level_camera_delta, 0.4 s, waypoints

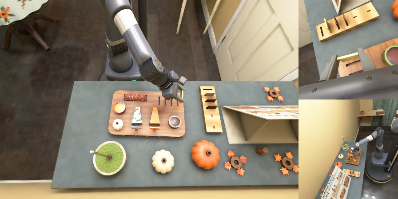R 163 622 308, 66 75 -8, -12 0 -99, 46. Base. Camera 734, 2 91 41, 100 -2 0

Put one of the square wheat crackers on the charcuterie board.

R495526501500490500499 B500500500
